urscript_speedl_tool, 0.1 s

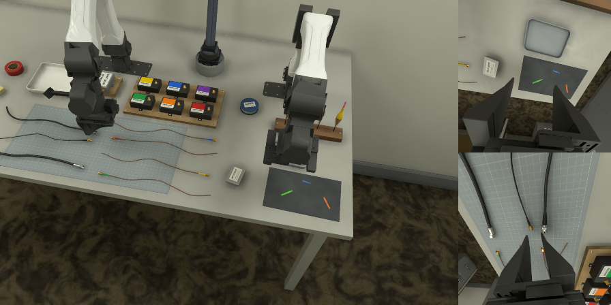R -376 885 696, 1 99 -10, 8 10 99, 24. L 189 808 580, 0 100 1, 98 1 -18, 75. Camera 928, 3 82 58, 100 -4 0

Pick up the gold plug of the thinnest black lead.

speedl(in_tool([-0.002, -0.007, 0.005, 0.02, 0.00, -0.22]), a=5) # right
rq_move(173) # right
speedl(in_tool([0.000, 0.000, 0.000, 0.00, 0.00, 0.00]), a=5) # left
rq_move(0) # left
